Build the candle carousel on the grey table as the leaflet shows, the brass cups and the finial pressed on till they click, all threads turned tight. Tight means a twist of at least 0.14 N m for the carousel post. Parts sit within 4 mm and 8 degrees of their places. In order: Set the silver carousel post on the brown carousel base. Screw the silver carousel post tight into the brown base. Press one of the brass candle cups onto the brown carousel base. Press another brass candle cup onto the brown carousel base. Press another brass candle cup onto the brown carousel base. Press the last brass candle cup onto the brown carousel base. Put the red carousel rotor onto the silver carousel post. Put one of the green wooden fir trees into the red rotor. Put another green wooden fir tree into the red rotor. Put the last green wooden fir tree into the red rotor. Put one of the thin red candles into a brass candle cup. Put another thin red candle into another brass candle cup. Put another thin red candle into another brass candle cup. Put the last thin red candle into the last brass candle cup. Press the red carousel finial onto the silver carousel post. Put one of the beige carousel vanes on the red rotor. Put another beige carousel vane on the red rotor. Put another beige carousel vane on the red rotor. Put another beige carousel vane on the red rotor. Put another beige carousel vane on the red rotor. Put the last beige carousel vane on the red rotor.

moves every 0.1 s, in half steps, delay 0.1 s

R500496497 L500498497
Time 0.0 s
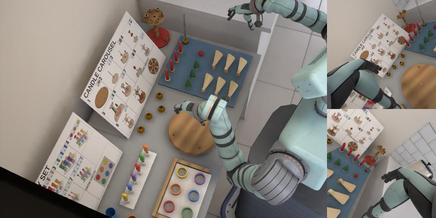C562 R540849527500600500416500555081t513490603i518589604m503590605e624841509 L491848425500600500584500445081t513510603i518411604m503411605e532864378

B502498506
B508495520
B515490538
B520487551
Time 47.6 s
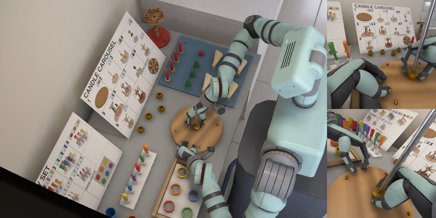C562 R496902441497593464401502513020t513522604i519555606m504555606e558858519 L489902421523572566594501466016t513475605i518446605m503446605e530871316

R506498500501614502500
R506498498503606501500e549606346
R506498498503586501500
R504498499503560501500t501508499i499495499m500496499
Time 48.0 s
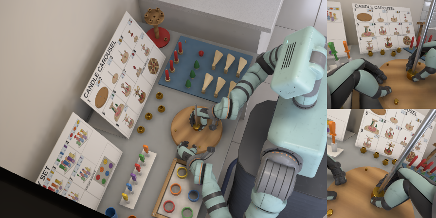C562 R496902442473593475437502578020t513521604i518554605m504555606e569880490 L489902421523572566594501466016t513475605i518446605m503446606e530871316

R504498501503534501500t500501500i500499500m500499500 Lm499496502
R503496501503506501500t500499500i500501500m500501500
R501498502502470499500i500502500m500502500e481480560
R499498503500436500500t500498500i500502500m500502500
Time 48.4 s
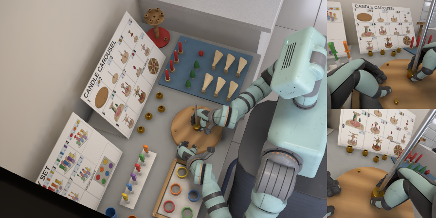C562 R496902442471593478440501580024t513520605i518556606m504556606e569880487 L489902421523572566594501466016t513475605i518446605m504446606e530871316

R497498503500408500500t500498500i500502500m500503500 Lm499496501
R497498503499394498500t500496500i500503500m500504500e444386654
R497498503499388498500t500498500m500504500
R496498501497388499500t500500499m500505501
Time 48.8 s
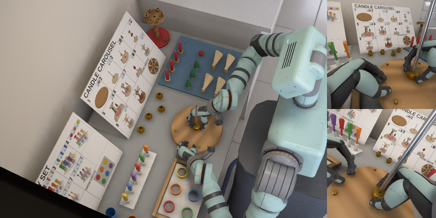C562 R496902441494594465402500518029t513517605i518559606m504558605e558859517 L489902421523572566594501466016t513475605i518446605m504446605e530871316

R497498499497388497500t500501500m500505501
R496496499497398497500e408354527
R494496502497422499500
R494496502497442499500m500504502
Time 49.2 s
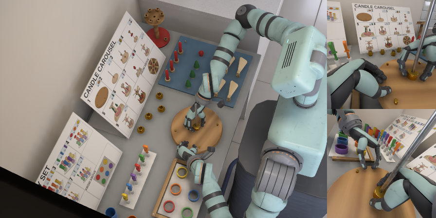C562 R496902441520593470415501448030t513517604i518560606m504561605e542831524 L489902421523572566594501466016t513475605i518446605m504446605e530871316

R496496501500448500500e441428470 Lm499496503
R494498500503448501500e481504481
R497500497502428499500
R502498493499402496500
